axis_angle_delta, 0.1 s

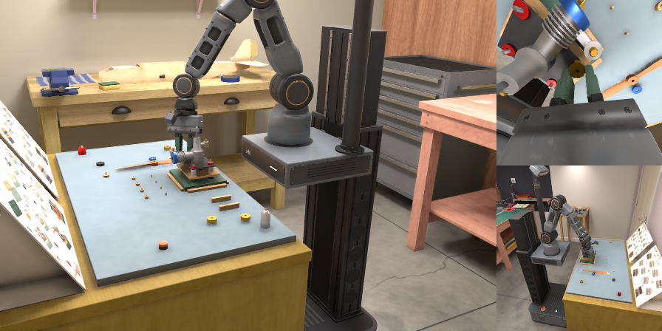R 408 -20 95, 12 19 -97, 84 -55 0, 22. Base. Camera 852 1285 550, -42 -84 -34, -90 44 2

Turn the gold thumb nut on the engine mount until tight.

position: -0.2 0.3 0.0; rotation: 0.00 0.00 -1.00 12.0; gripper: 0.0
base: 0.0 0.0 0.0
